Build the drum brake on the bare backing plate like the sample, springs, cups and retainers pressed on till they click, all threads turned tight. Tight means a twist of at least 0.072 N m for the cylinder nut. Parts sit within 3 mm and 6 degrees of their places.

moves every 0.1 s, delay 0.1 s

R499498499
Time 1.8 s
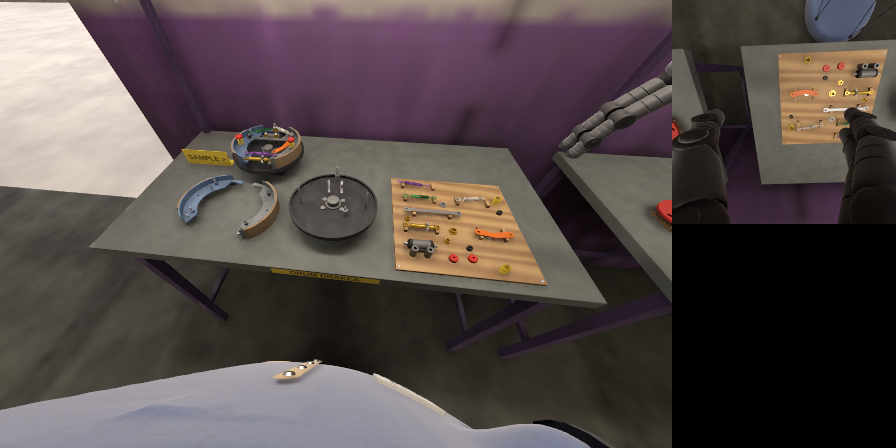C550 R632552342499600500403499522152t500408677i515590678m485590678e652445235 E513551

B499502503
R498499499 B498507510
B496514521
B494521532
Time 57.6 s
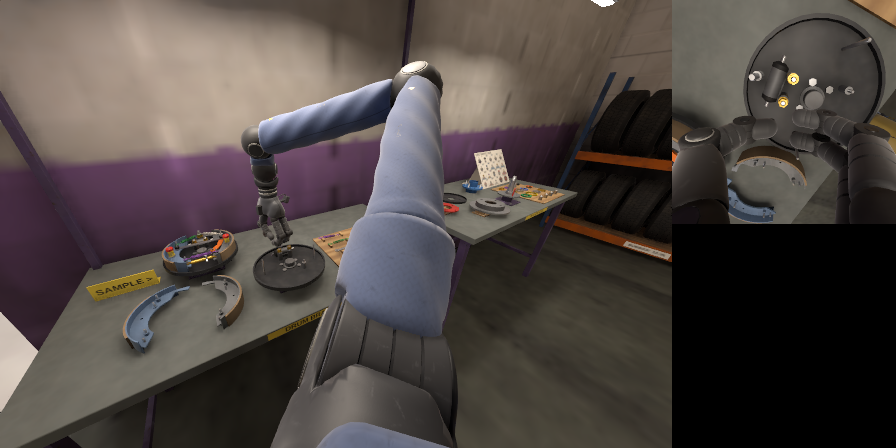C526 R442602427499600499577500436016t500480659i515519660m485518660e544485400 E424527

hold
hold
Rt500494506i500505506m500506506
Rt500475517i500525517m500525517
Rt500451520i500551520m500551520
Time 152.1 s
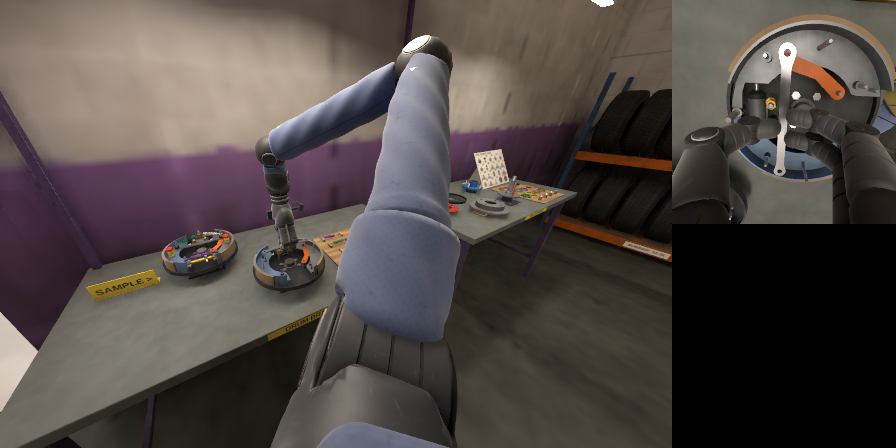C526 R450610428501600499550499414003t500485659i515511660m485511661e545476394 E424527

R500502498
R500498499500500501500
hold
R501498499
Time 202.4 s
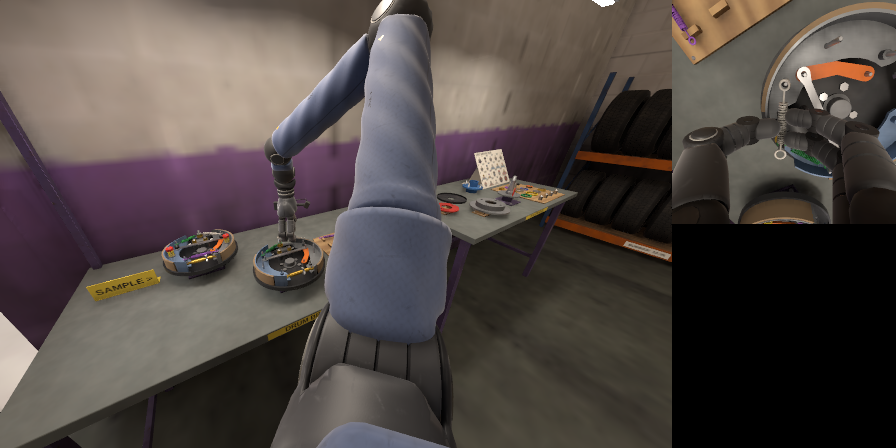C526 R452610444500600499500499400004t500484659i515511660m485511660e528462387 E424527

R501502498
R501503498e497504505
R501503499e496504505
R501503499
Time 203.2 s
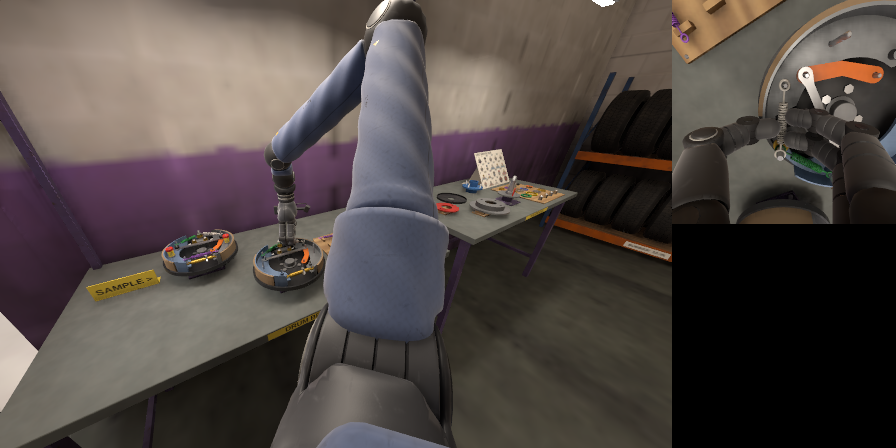C526 R452614444500600499500499400004t500484659i515511660m485511660e527463388 E424527

hold
hold
Rt500504498i500497498
Rt500501499i500499499m500499499
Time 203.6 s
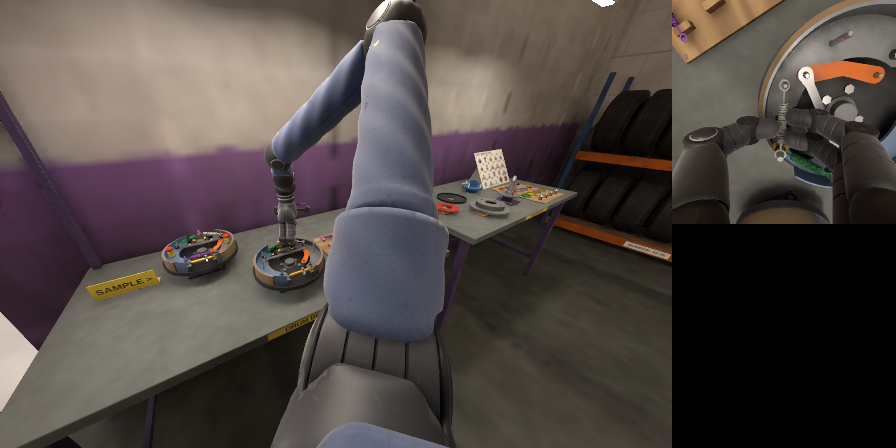C526 R452614444500600499500499400004t500484659i515511660m485511660e527463388 E424527

Rt500499500i500501500m500501500
Rt500498500i500502500m500503500
Rt500496500i500504500m500504500
Ri500505500m500505500
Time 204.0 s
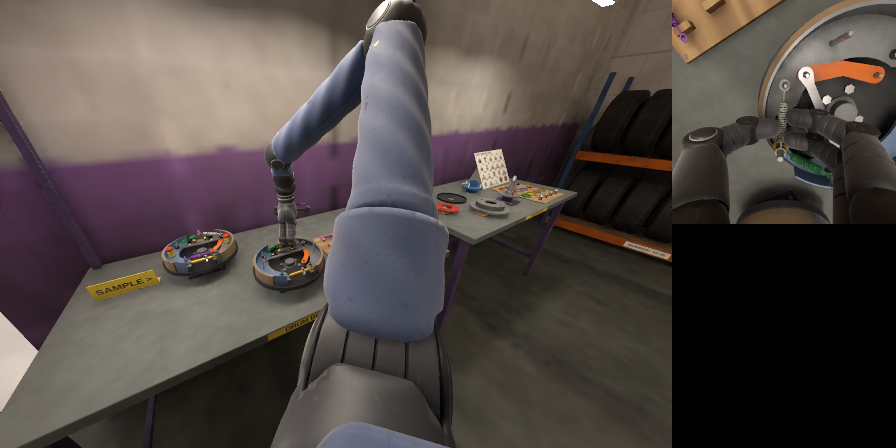C526 R452614444500600499500499400007t500483659i515512660m485512660e527463388 E424527

hold
hold
Rt500499500
R500494499
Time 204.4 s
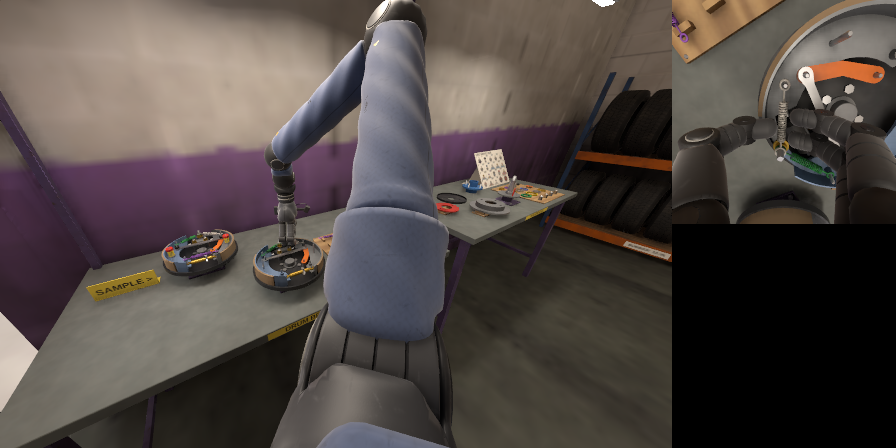C526 R452614444500600499500499400013t500480658i515516660m485516660e527463388 E424527

R500490498t500499501
R501491495t500501501
R501496491t500502500
R501499490
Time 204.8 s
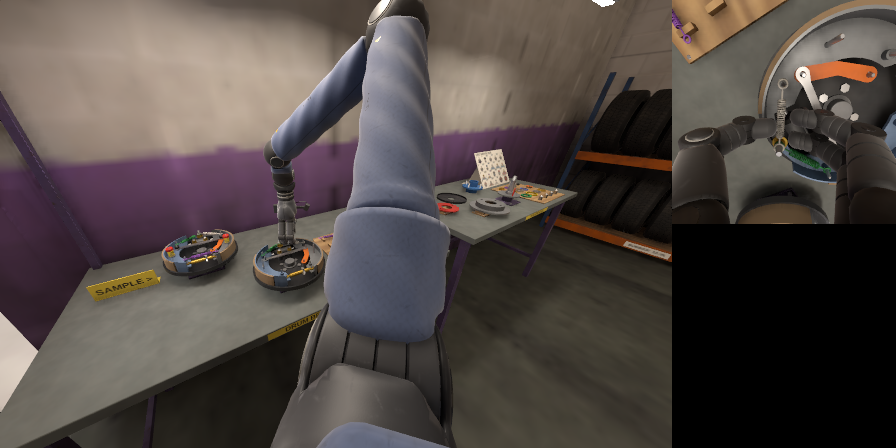C526 R452611443500600499500499400014t500480659i515516660m485516660e528462387 E424527

R501499491500501501500
hold
R501498497
hold
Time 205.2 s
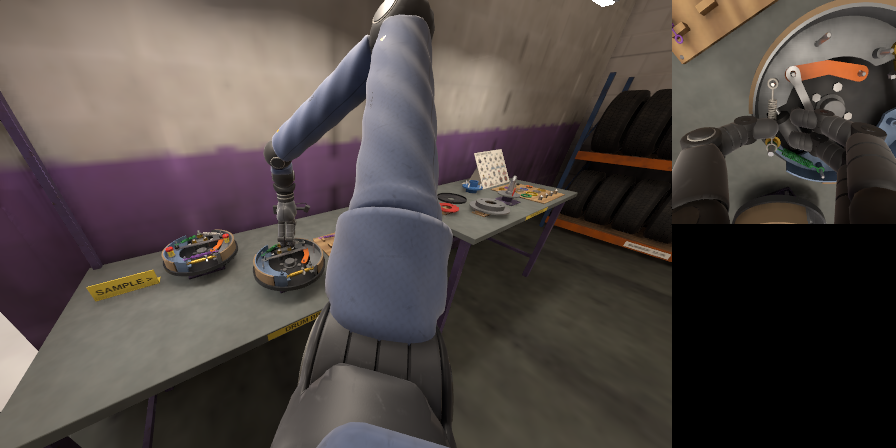C526 R452612440500600499499499400012t500481659i515516660m485516660e530462387 E424527

hold
R500499499
R501501499
R501504499
R501505499
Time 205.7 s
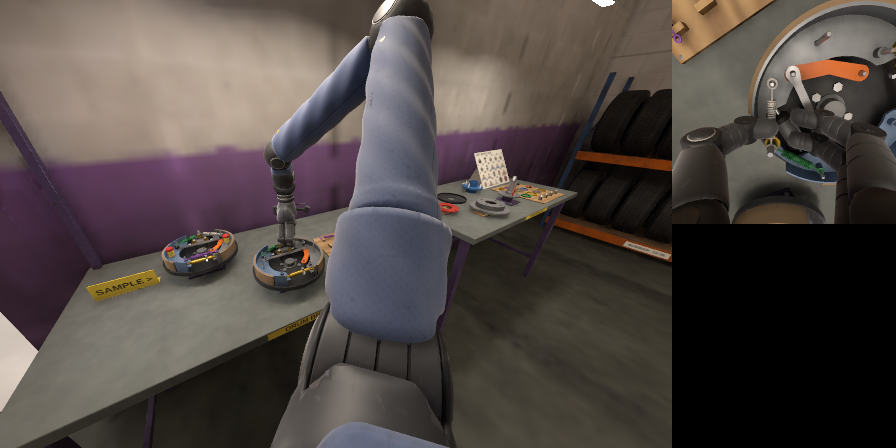C526 R452613440500600499499499400012t500481659i515516660m485516660e530462387 E424527

R500506499
R501507498
R501508497
R501510497t500499503
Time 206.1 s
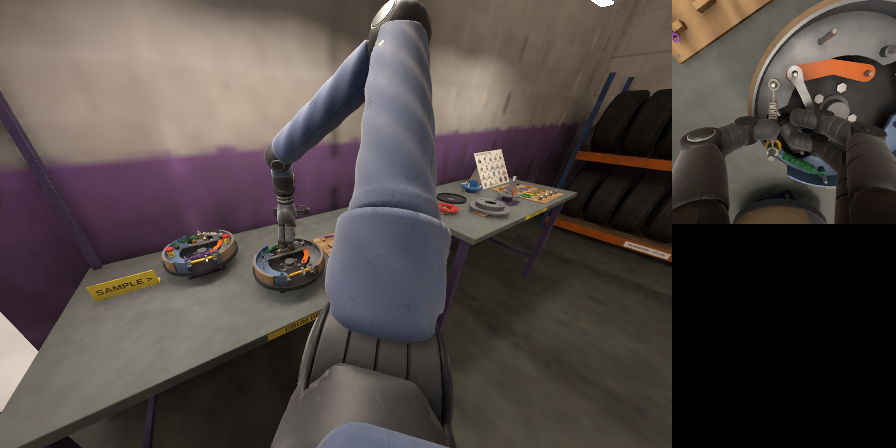C526 R452614441499600500499500400011t500483656i515516660m485516660e529463388 E424527

R501512497t500498505
R501513496
R501513495t500497507
R501513495t500497508
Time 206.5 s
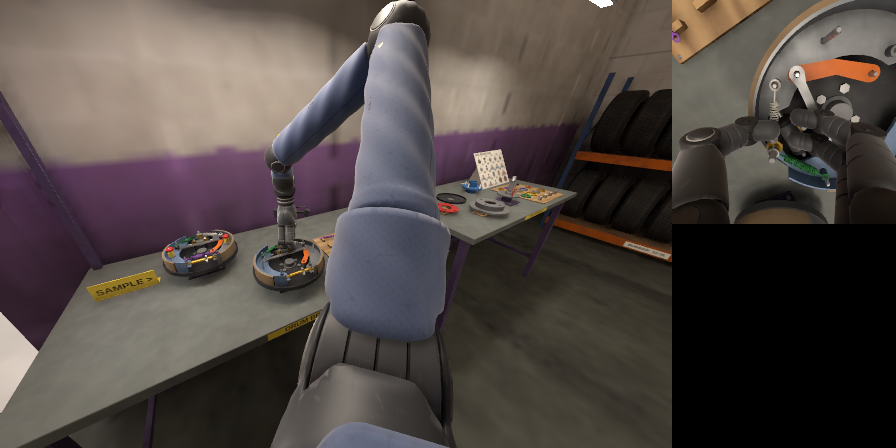C526 R452615442499600501499501400010t500484653i515516660m485516660e529464389 E424527

Rt500496509
Rt500496510
Rt500495511
R501510494t500490512i500503500m500503500
R501497494t500489513
R502483496498499499500t500488512
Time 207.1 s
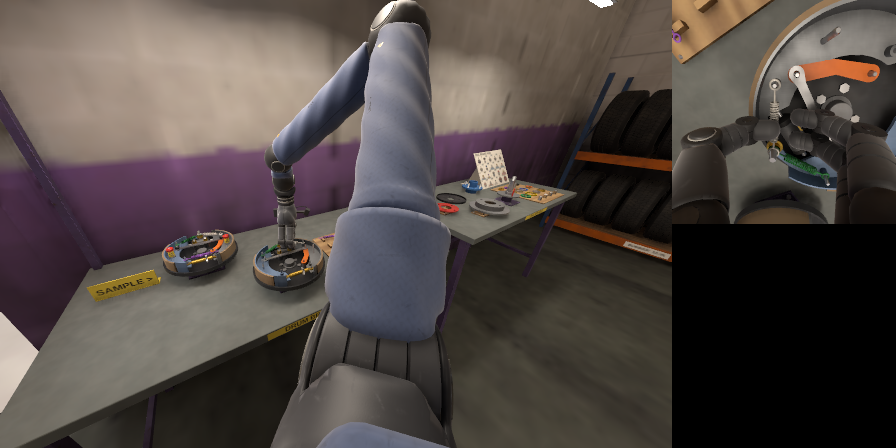C526 R452614441499600501499501400012t500483656i515518660m485518660e529464389 E424527

R511476504499497499500t500489509
R523475511499493500500t500495502
R539483519500488500500t500504495
R549493525500483500500t500506493e509494492
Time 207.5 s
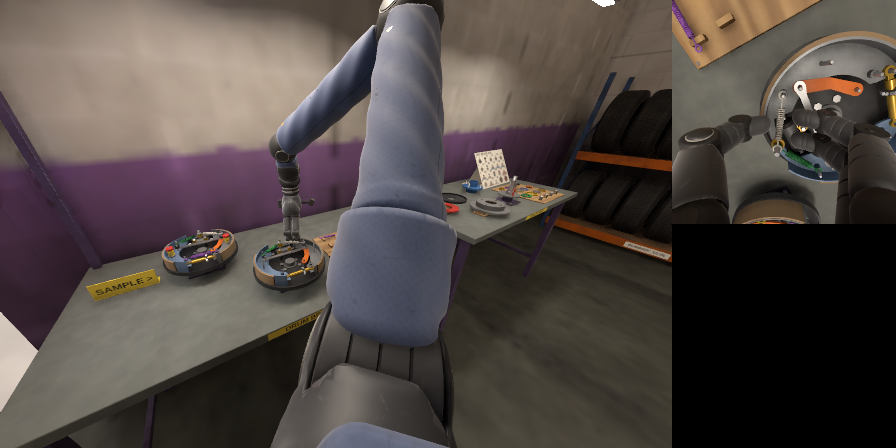C526 R459606444500600499506499400024t500473666i515519660m485519660e533459383 E424527

R554501529500478500500t500505494e506496495
R555504531500475500500
R556506531500472499500
R556508530501470499500
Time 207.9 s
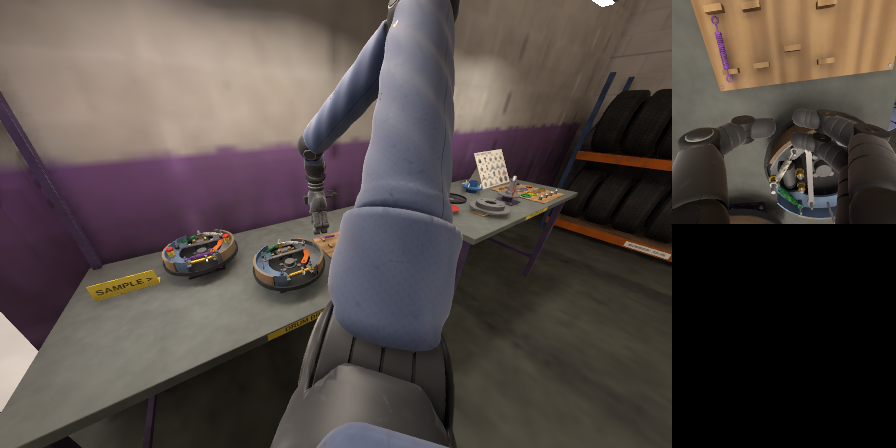C526 R481607457499600498539499408018t500479659i515519660m485519660e536456380 E424527

R556509529501469500500
R556509530501468500500
R556510530501467500500
R555510530501467500500
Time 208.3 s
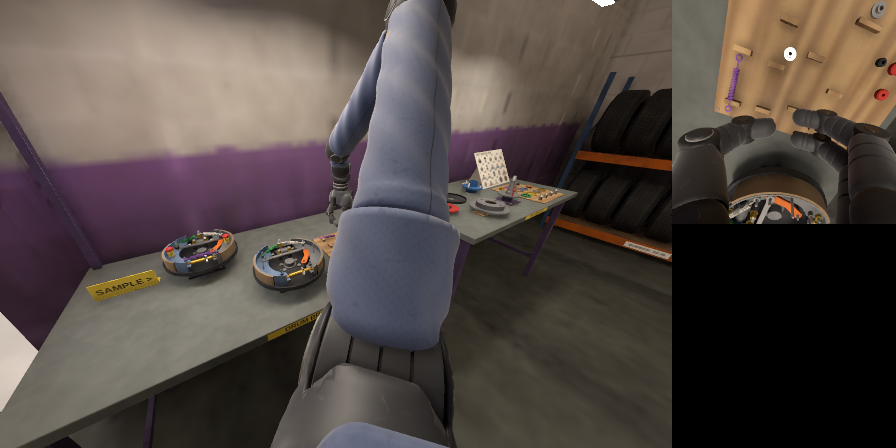C526 R508612473499600498580500441018t500479659i515519660m485519660e535458382 E424527

R555510530501468499500
R555511529501469499500
R555510529501471500500
R555510529501473500500
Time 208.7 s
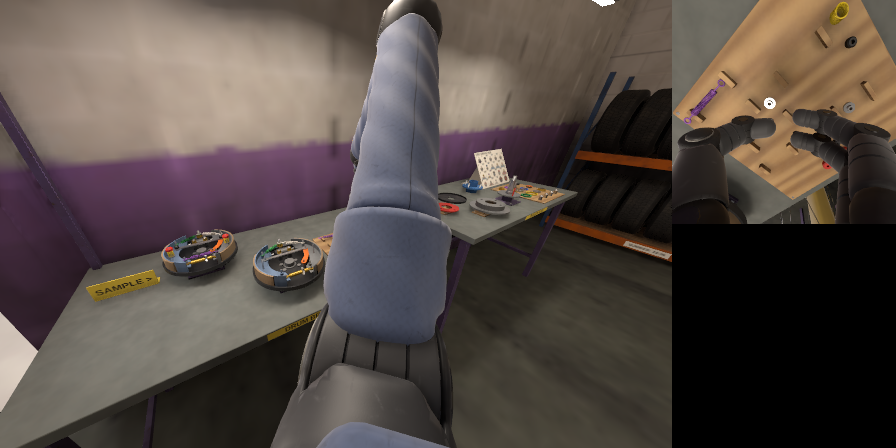C526 R528617484500600498597500478018t500479659i515519660m485519660e533462386 E424527

R553510528501476500500
R548510526501479500500
R541510522501484499500
R533510517501489499500
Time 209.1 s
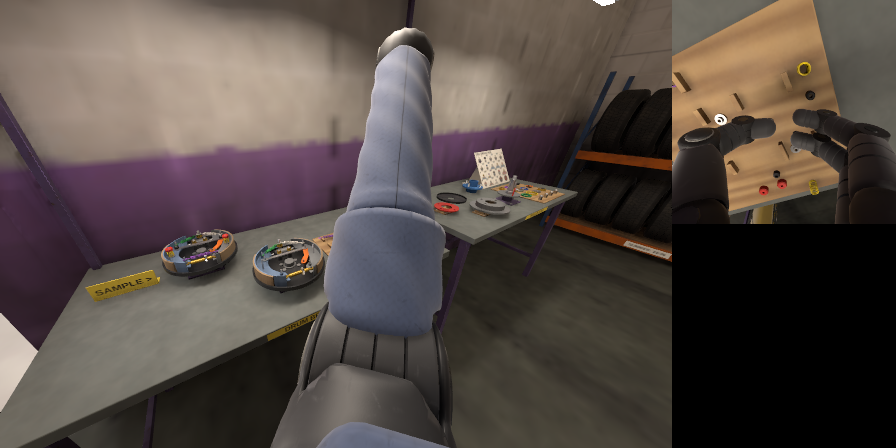C526 R550622497499600498599501512018t500479659i515519660m485519660e534472394 E424527

R520512510501493500500
R511513504501496500500
R504508501
R501502499
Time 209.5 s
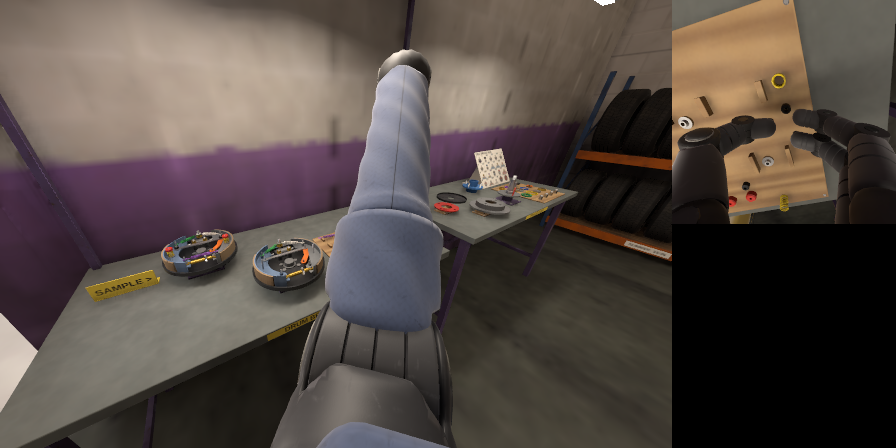C526 R558628501500600499598501521018t500479659i515519660m485519660e536480399 E424527

hold
hold
R501506499
R502514499
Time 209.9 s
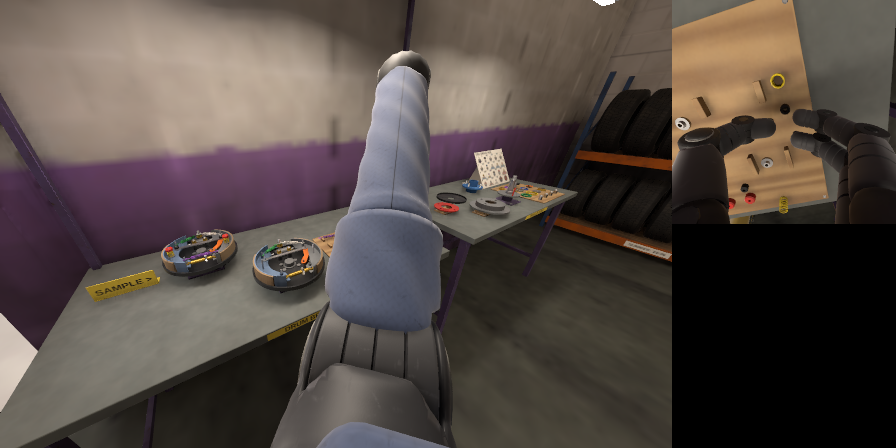C526 R558628501500600499598500521018t500479659i515519660m485519660e536480399 E424527

R502518498
R501516499
R500512498
R500508498
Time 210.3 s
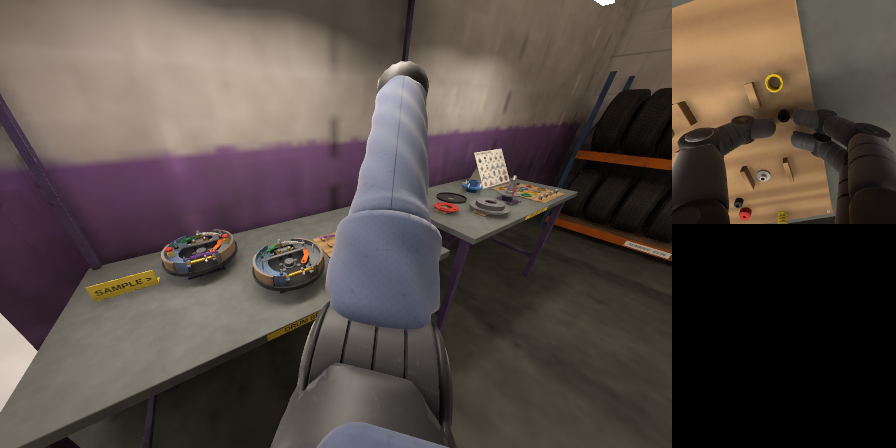C526 R558637501500600499598500521018t500479659i515519660m485519660e536485402 E424527

R500505499
R500503499
hold
hold
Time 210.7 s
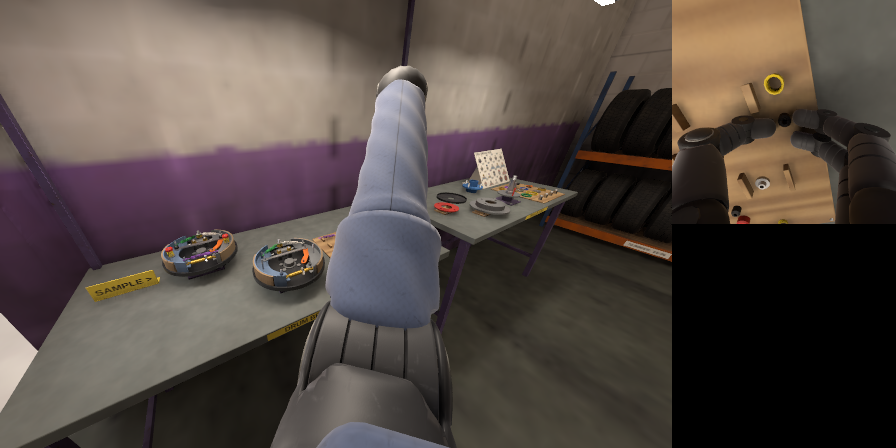C526 R558639501500600499598500521018t500479659i515519660m485519660e537487403 E424527

R501497499t500504500i500496500m500496500
R501496499i500495500m500495500
Rt500504500i500495500m500495500
Rt500504500i500495500m500495500
Rt500504500i500495500m500495500
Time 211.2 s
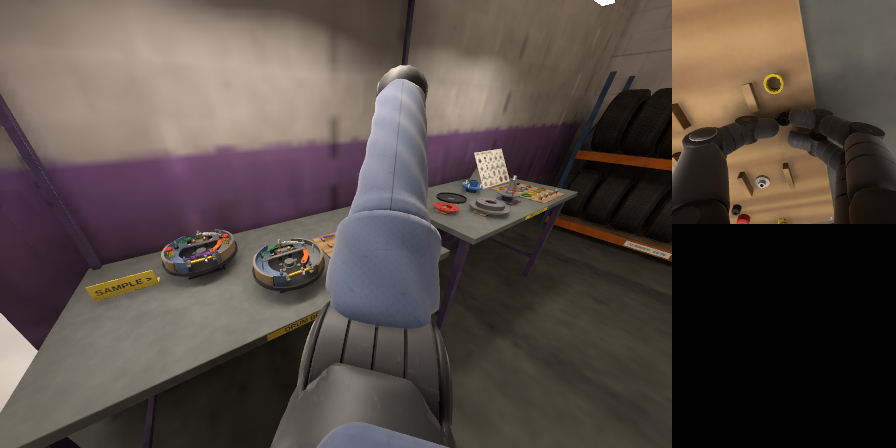C526 R558638501500600499598500521008t500483659i515514661m485514660e536486402 E424527

R500498499t500499500i500499500m500495500
Rt500499499m500495500
Rt500502498i500497498m500500499
Rt500505497i500496498m500500498
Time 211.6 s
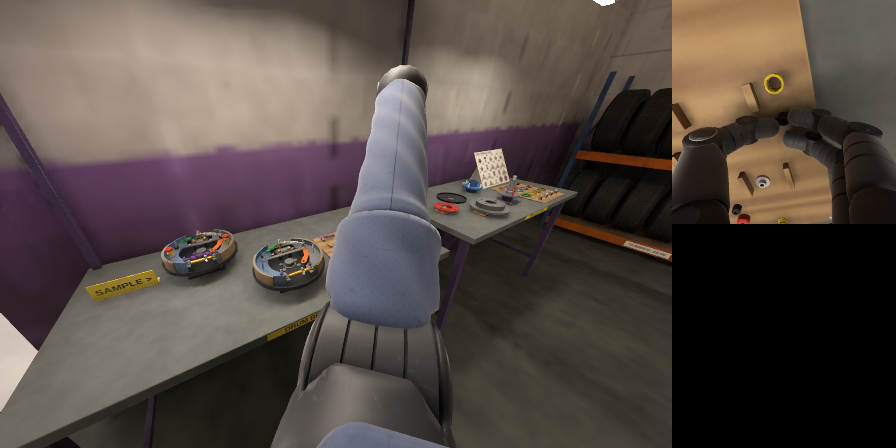C526 R558638501500600499598500521006t500483659i515513661m485509660e536486402 E424527

Rt500505498m500500499
hold
hold
R500489499
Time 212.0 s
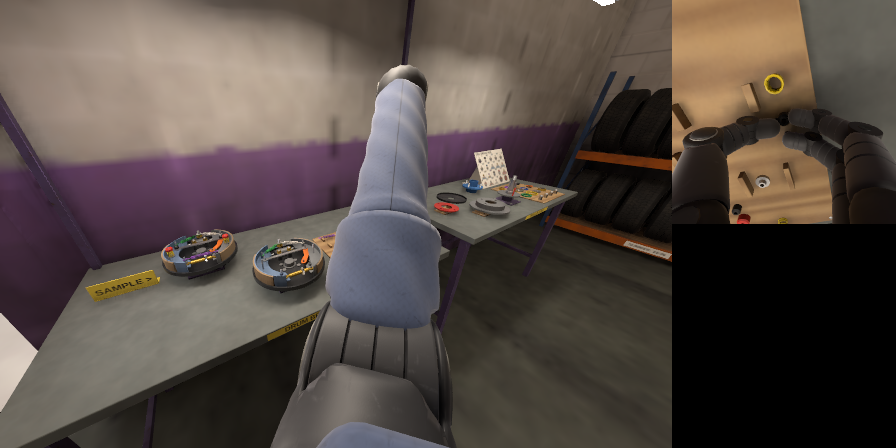C526 R558638501500600499598500521005t500484659i515514661m485509659e536486402 E424527

R499480498
R494471494
R487470488500499500500
R474474480500497500500
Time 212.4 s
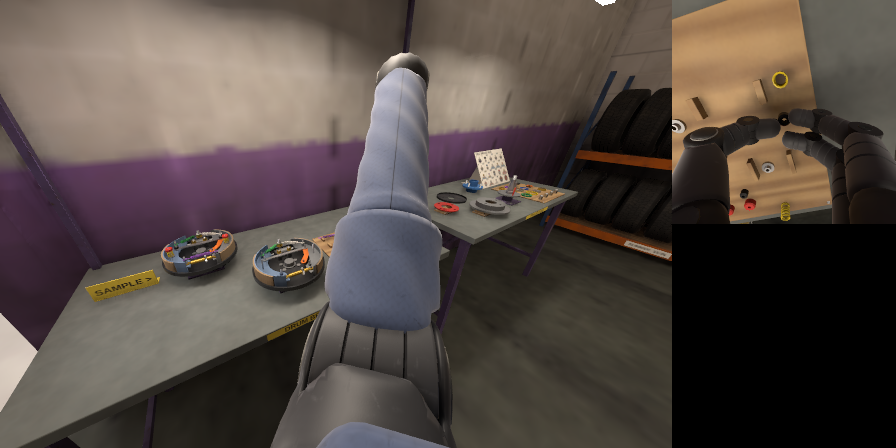C526 R556629500500600500598500521005t500484659i515514661m485509659e535481399 E424527

R461481472499496500500
R454484467499495500500
R452485466500494501500
R452485465500493501500
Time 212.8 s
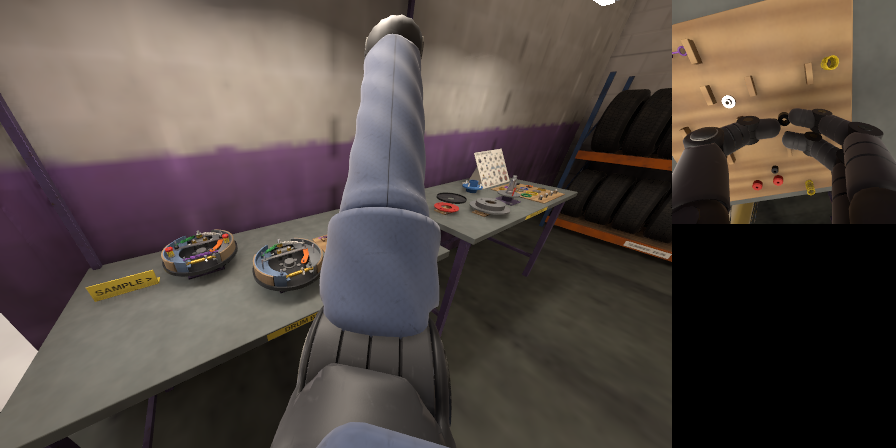C526 R540622488500600500596500528005t500484659i515514661m485509659e527468392 E424527

R452484465499492501500
R452484465499492500500e481481485
R452484465499492500500e483482484
R452484464499492501500e481483484
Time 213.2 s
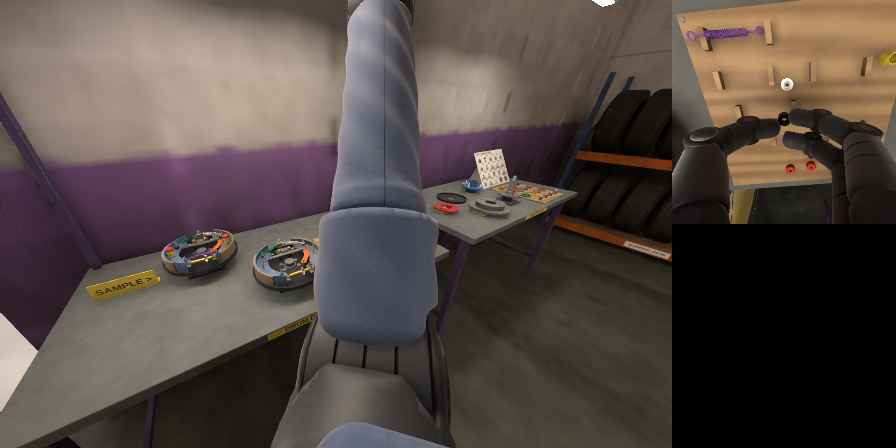C526 R519616473501600500592499539005t500484659i515514661m485509659e518456382 E424527

R453484465499492501500e480484484
R453484465499492501500e489486484
R452485465499492501500e513490486
R453486465499493501500e536497493
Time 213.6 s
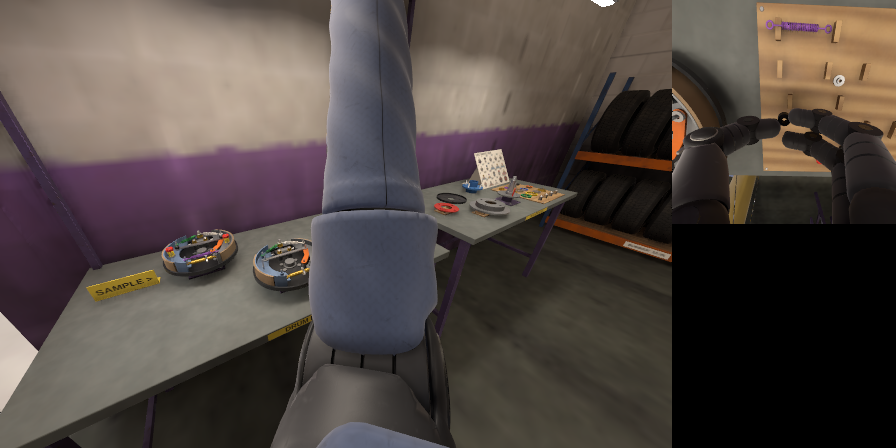C526 R496608457500600500586500551005t500484659i515514661m485509659e513444370 E424527

R453488465499493501500e545504500
R455491467499494500500e542512508
R457496469500495500500e536519516
R464502474500496500500e530524521
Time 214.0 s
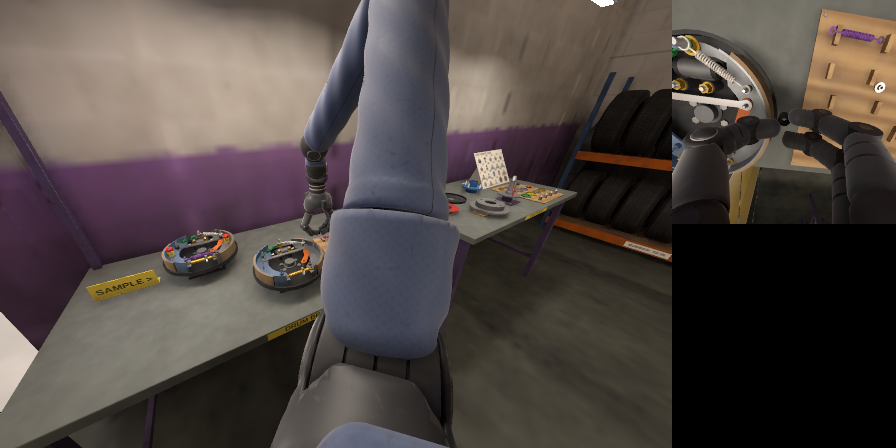C526 R479605444500600500582500558005t500484659i515514661m485509659e526445369 E424527

R473507480e525528526
R484511487499499500500e521530526
R493513493t500503499i500494497e517528524
R498509497e510519516
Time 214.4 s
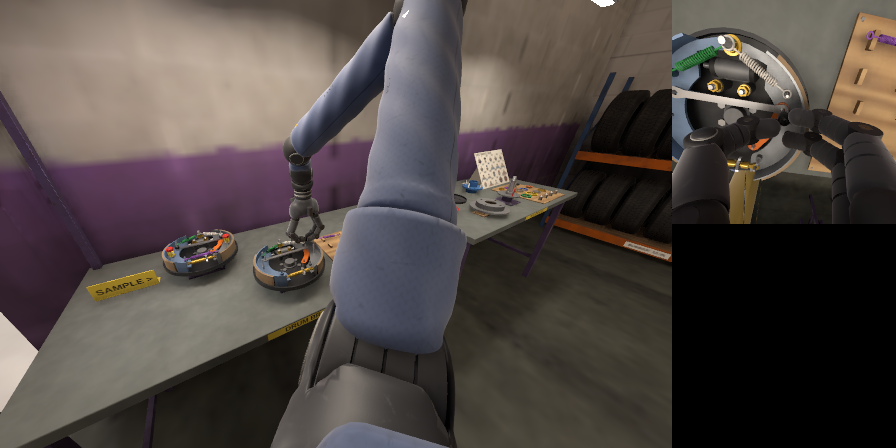C526 R469609437500600499580500560005t500484659i515514661m485509659e538455377 E424527

hold
hold
hold
hold
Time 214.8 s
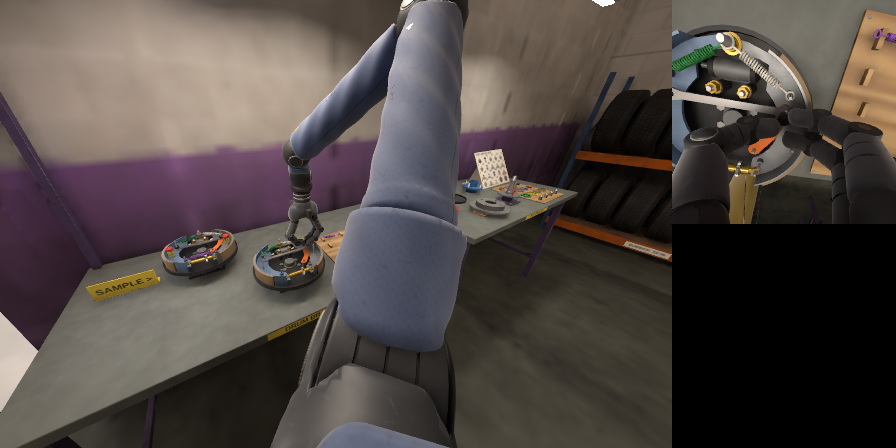C526 R468610437500600499580500560005t500484660i515514661m485509659e541459381 E424527

R502500499
R503501499
R502502499
R501502498
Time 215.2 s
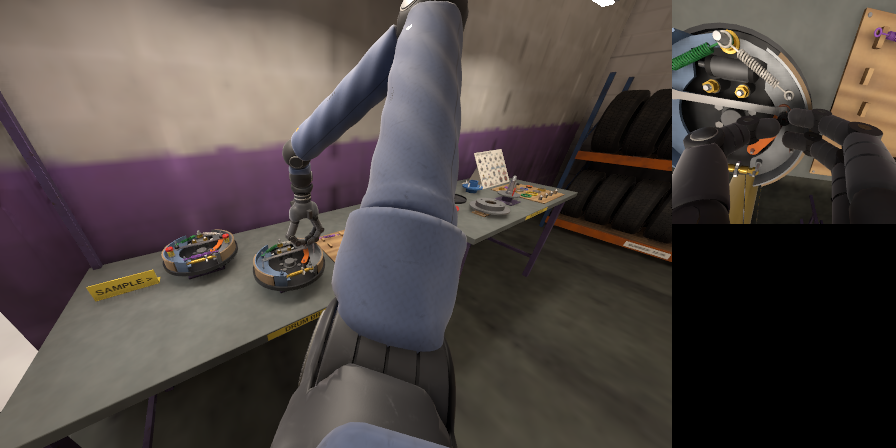C526 R469611437500600499580501560005t500484660i515514661m485509659e541459381 E424527

R501503498
R501503499
R501503499
R500502499
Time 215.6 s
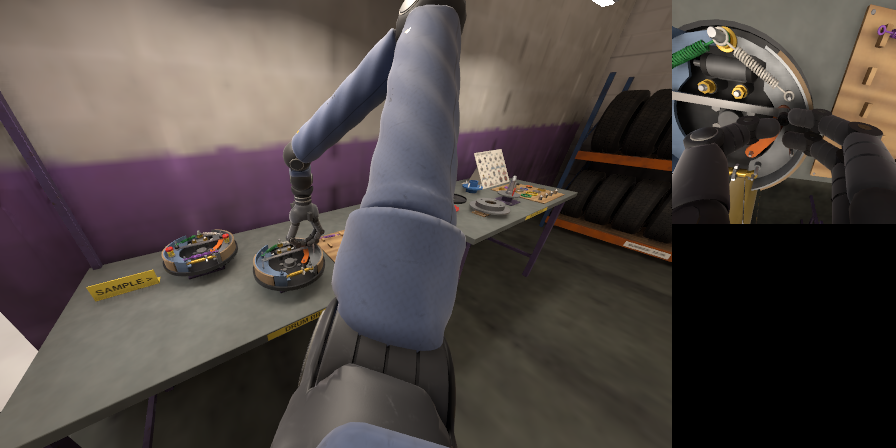C526 R469613437500600499580500560005t500484660i515514661m485509659e541460382 E424527

hold
hold
R501499498
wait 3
Rt500502499i500497499
Rt500499500i500499500
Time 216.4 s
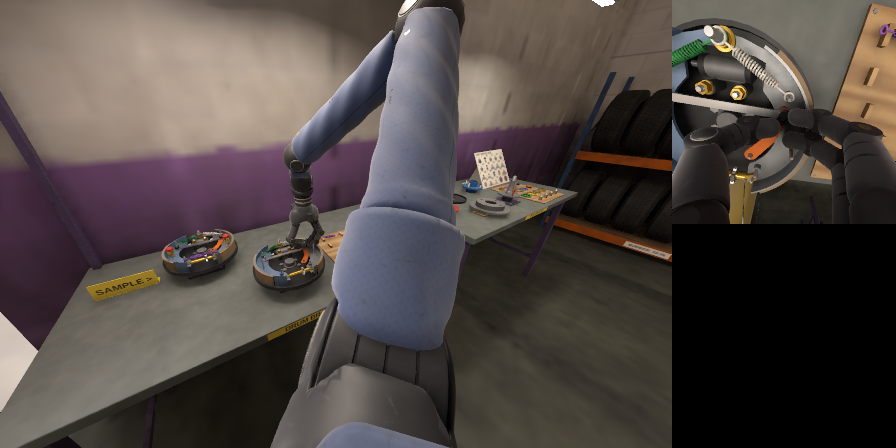C526 R469614437500600499580500560005t500484660i515514661m485509659e541460382 E424527

Rt500498500i500502500m500502500
Rt500497500i500503500m500503500
Ri500504500m500504500
hold
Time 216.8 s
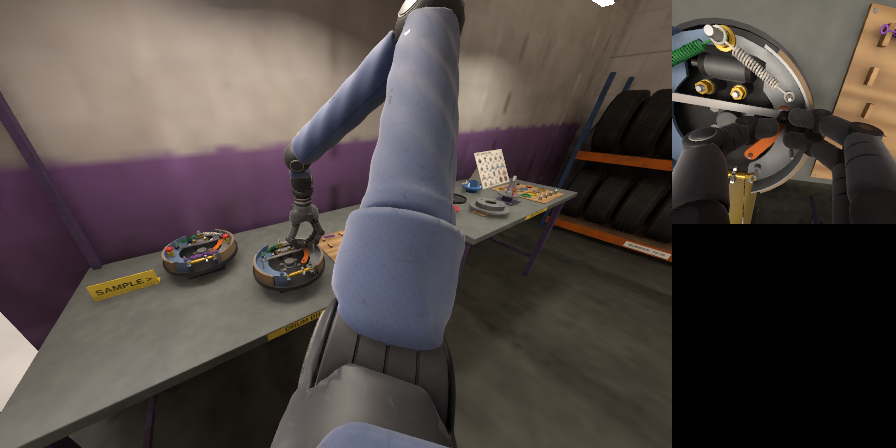C526 R469614437500600499580500560008t500482660i515515661m485510659e541460382 E424527

Rt500499500i500503500
hold
R501496499i500503501
R501492499
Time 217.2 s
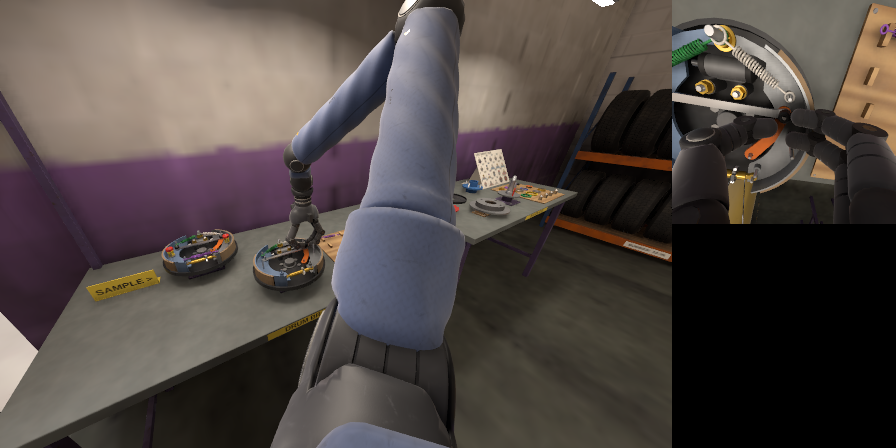C526 R469614437500600499580500560012t500480660i515518660m485513659e541460382 E424527

R501491497i500500501m500503500
R501494492t500501499i500498499
R501497491m500503501
Ri500498499
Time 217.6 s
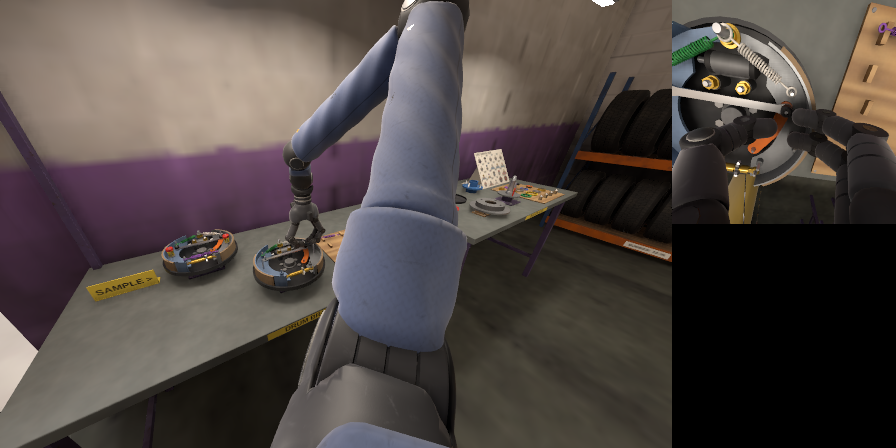C526 R469612435500600499580500560013t500481659i515518661m485515659e542459381 E424527

R500499498t500501500
hold
R501499498
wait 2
R502498498
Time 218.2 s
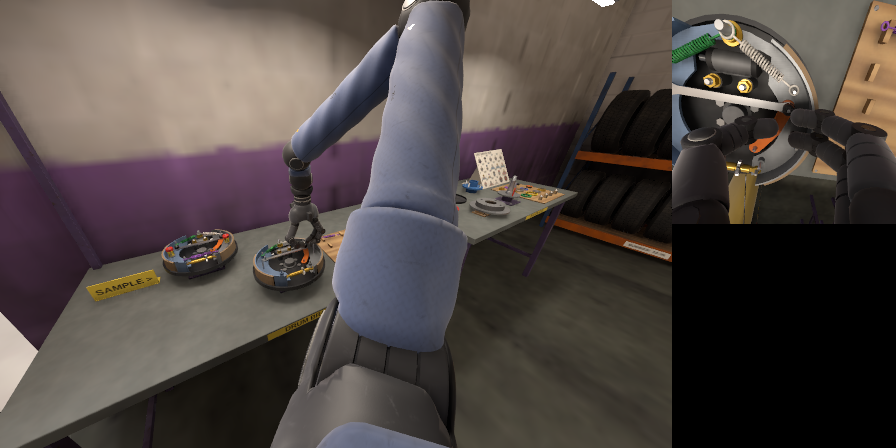C526 R469612434500600499580500560012t500482659i515517660m485516660e542459380 E424527

hold
R501499498
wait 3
R501501498m500501501
R501504498
R501506498
R502506498
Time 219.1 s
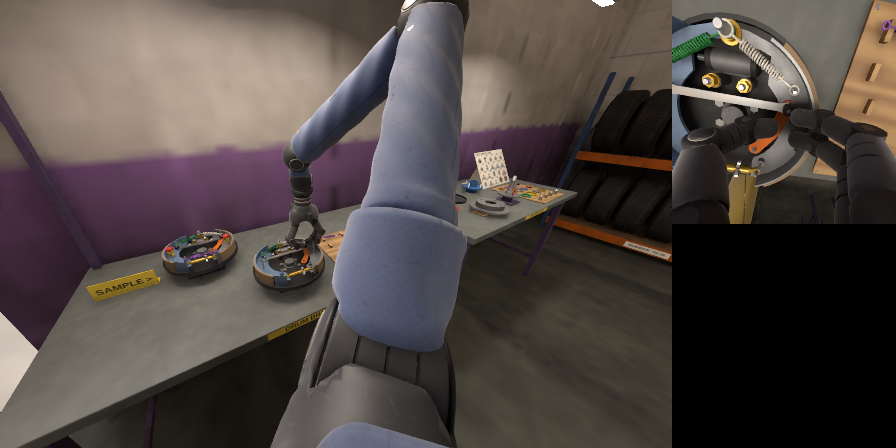C526 R469613434500600499580500560012t500482659i515517660m485516660e542460382 E424527

R501506497
R501508497m500501500
R501510497
R500511497i500502504
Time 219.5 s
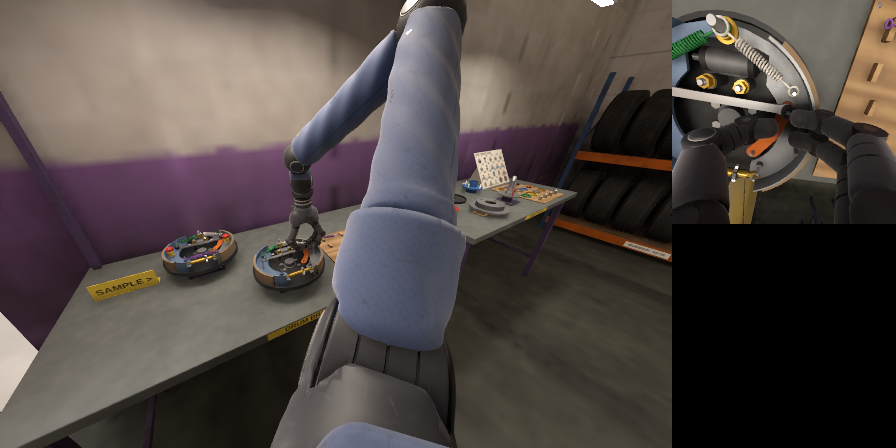C526 R469615435500600500580500560011t500482659i515516657m485516660e541461383 E424527

R500512496i500502506
R500513496i500503506m500502502
R500513496i500503508m500502503
Ri500504508
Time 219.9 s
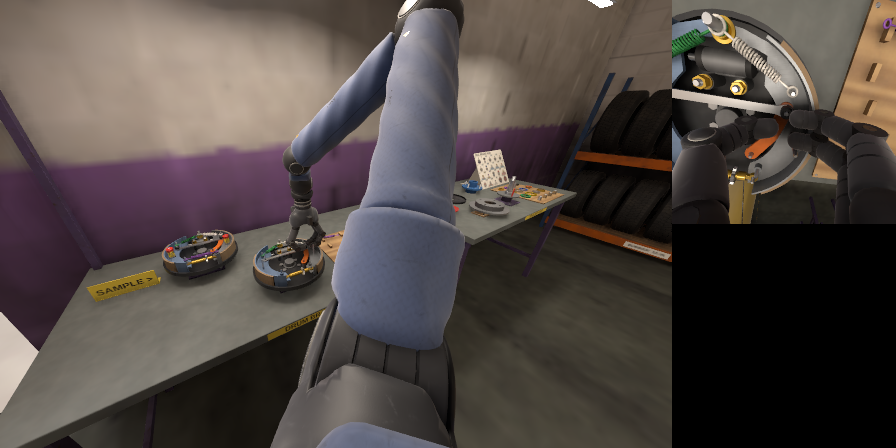C526 R469616436501600501580499560011t500482659i515515656m485515658e540461384 E424527

R500513496i500505509
Ri500505510m500503504
R499510496t500497499i500510510m500507504
R499497496t500497500i500511511
R500482496i500512511m500508504
R505469498t500499500i500512509m500505502e521499492
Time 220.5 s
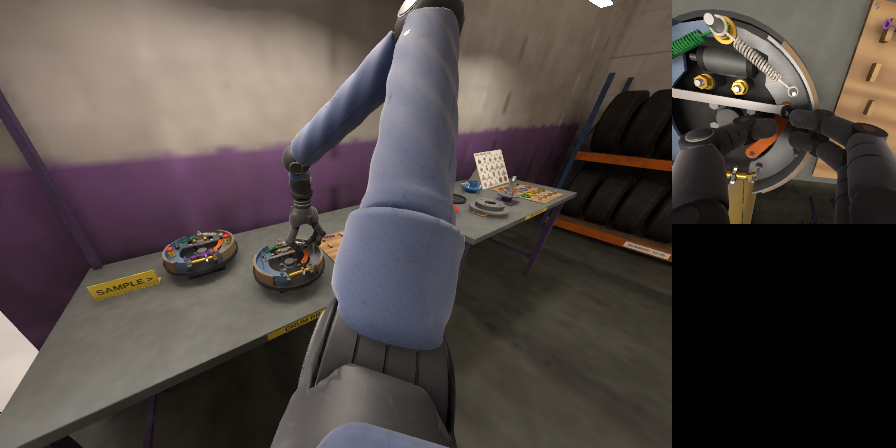C526 R469614435501600500580499560015t500480659i515516659m485519661e541460382 E424527

R511462500i500501499e536508495
R526472503500499501500i500495494m500498498e540513496
R539487507i500494493m500497497e530507493
R548497510499499499500m500497498e523501489
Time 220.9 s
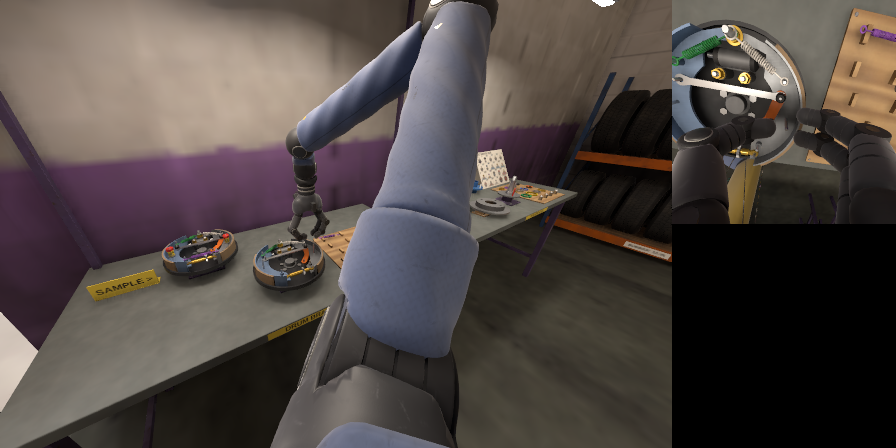C526 R477602436499600500579501561021t500479658i515522663m485522662e557461376 E424527

R554503511500498499500m500498499
R559509512
R561513512500498500500
R560516512500498499500
